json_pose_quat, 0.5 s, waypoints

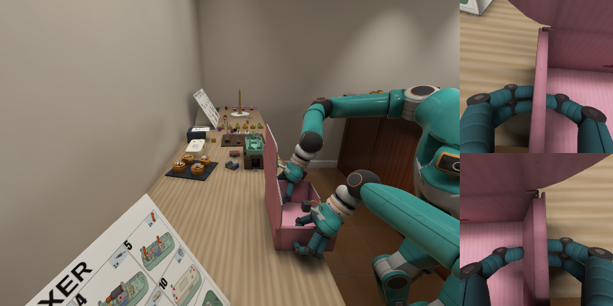R 577 -108 15, 41 2 -91, 0 -100 -2, 24, tips 0 -25 129, 12 16 128, -12 15 128. L 571 118 17, 59 1 -81, 2 -100 0, 5, tips 0 11 128, 12 -11 130, -12 -11 129. Base. Camera 724 537 479, 4 -91 -40, -100 -3 -3
{"right": {"position": [0.577, -0.108, 0.015], "rotation": [0.009, -0.978, 0.000, -0.209], "gripper": 0.024, "thumb": [0.000, -0.025, 0.129], "index": [0.012, 0.016, 0.128], "middle": [-0.012, 0.015, 0.128]}, "left": {"position": [0.571, 0.118, 0.017], "rotation": [0.002, -0.951, -0.011, -0.308], "gripper": 0.005, "thumb": [0.000, 0.011, 0.128], "index": [0.012, -0.011, 0.130], "middle": [-0.012, -0.011, 0.129]}, "base": [0.000, 0.000, 0.000]}

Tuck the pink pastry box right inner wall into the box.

{"right": {"position": [0.578, -0.113, 0.010], "rotation": [0.000, -0.978, 0.002, -0.207], "gripper": 0.000, "thumb": [0.000, -0.010, 0.124], "index": [0.012, 0.000, 0.123], "middle": [-0.012, -0.001, 0.123]}, "left": {"position": [0.571, 0.119, 0.008], "rotation": [0.006, -0.946, -0.012, -0.324], "gripper": 0.000, "thumb": [0.000, 0.006, 0.125], "index": [0.012, -0.007, 0.128], "middle": [-0.012, -0.007, 0.128]}}
